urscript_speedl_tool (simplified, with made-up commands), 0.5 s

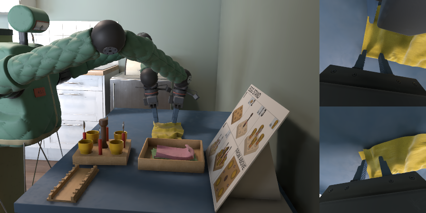R 77 386 1447, -16 99 0, 0 0 -100, 35. L -12 386 1448, 17 98 0, 1 0 -100, 35. Base. Camera 419, 0 22 98, 100 -2 0

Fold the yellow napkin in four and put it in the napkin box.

right: speedl(in_tool([-0.006, 0.004, 0.028, 0.00, -0.08, 0.00]), a=5)
right: rq_move(173)
left: speedl(in_tool([-0.005, 0.004, 0.025, 0.00, 0.05, 0.00]), a=5)
left: rq_move(173)
set_base([0.000, 0.000, 0.000])
